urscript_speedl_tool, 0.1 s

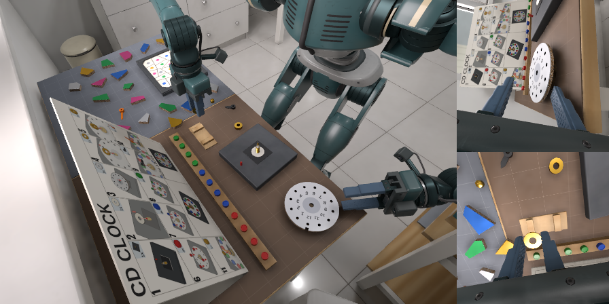R -116 480 498, 0 100 0, 61 0 -80, 25. L 231 524 240, -98 22 0, 22 98 -1, 56. Base. Camera 1332, -5 81 58, 100 6 0

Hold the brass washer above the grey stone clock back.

speedl(in_tool([0.162, 0.124, -0.025, 0.00, -0.04, -0.21]), a=5) # right
rq_move(210) # right
speedl(in_tool([-0.002, -0.013, 0.068, 0.00, 0.00, 0.00]), a=5) # left
rq_move(124) # left
set_base([0.000, 0.000, 0.00])
